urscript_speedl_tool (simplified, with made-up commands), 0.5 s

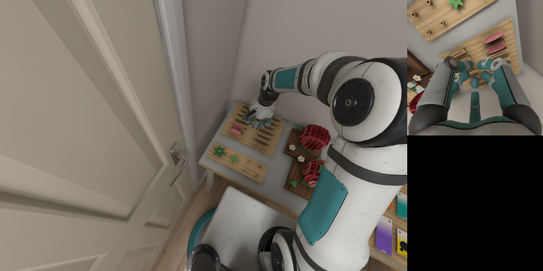R 242 668 455, 0 100 1, 34 -1 94, 26, tips 0 -21 147, 19 -6 147, 12 17 146, -12 17 147, -19 -6 146. Base. Camera 831, 0 87 50, 100 0 0

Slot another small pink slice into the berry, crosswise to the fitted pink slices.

speedl(in_tool([0.137, -0.019, 0.097, 0.01, -0.02, 0.30]), a=5)
rq_move(213)
set_thumb([0.000, 0.000, 0.000])
set_index([0.000, 0.000, 0.000])
set_middle([0.000, 0.000, 0.000])
set_ring([0.000, 0.000, 0.000])
set_little([0.000, 0.000, 0.000])
set_base([0.000, 0.000, 0.000])
